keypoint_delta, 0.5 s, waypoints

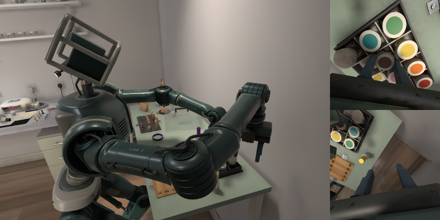R 235 396 484, 0 100 1, 88 0 -48, 53. L 187 554 679, -1 100 0, -88 -1 48, 40. Base. Camera 596, -3 41 91, 100 7 0

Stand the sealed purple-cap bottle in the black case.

R500500500496500502504500498 L500501501489501504512500491 B500500500
